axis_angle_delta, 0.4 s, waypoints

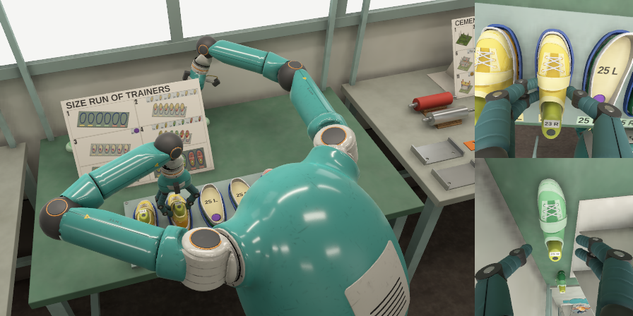R 700 -224 97, 20 31 -93, -85 53 0, 68, tips 0 -43 145, 12 42 147, -12 42 147. L 379 89 63, 1 -1 -100, -48 -88 0, 35, tips 0 25 144, 12 -28 146, -12 -26 146. Base. Camera -340 557 1015, 53 -52 -67, -72 -70 -2

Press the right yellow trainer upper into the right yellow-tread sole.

right position: 0.1 0.1 -4.7; rotation: -0.12 0.14 -0.98 0.3; gripper: 6.7; thumb: 0.0 0.2 0.0; index: 0.0 -0.2 0.0; middle: 0.0 -0.2 0.0
left position: 0.0 0.0 -0.1; rotation: -0.49 -0.69 -0.53 0.5; gripper: 4.0; thumb: 0.0 0.4 0.0; index: 0.0 -0.3 0.0; middle: 0.0 -0.3 0.0
base: 0.0 0.0 0.0
